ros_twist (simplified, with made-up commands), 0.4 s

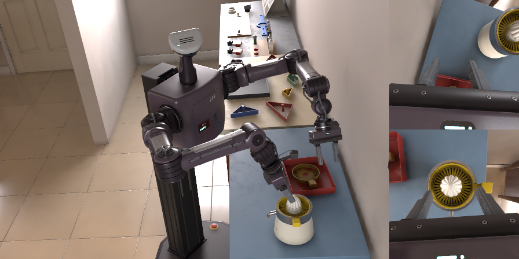R 556 -77 213, 31 29 -91, 68 -73 0, 78. L 596 141 227, 32 -28 -91, -64 -77 1, 50. Base. Camera 1225 -1192 1348, -59 60 -54, 76 64 -11

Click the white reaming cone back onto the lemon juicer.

right_twist: {linear: {x: -0.087, y: -0.184, z: 0.051}, angular: {x: 0.00, y: 0.00, z: 0.00}}
right_gripper: {position: 0.078}
left_twist: {linear: {x: 0.000, y: -0.003, z: 0.001}, angular: {x: 0.00, y: 0.00, z: 0.00}}
left_gripper: {position: 0.050}
cmd_vel: {linear: {x: 0.000, y: 0.000}, angular: {z: 0.000}}
